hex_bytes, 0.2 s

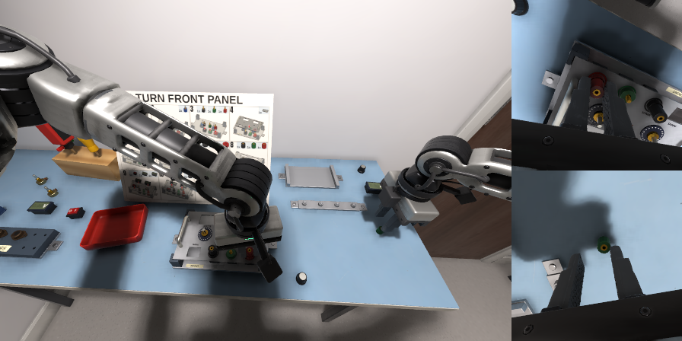R 318 430 248, 0 100 1, -3 1 -100, 30. L -13 409 166, 0 100 0, -99 0 -16, 15. Base. Head 0 46. Camera 474, 0 72 70, 100 0 0

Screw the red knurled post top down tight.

800800800800800800B978008008008087FFC2AEFC800800800800800
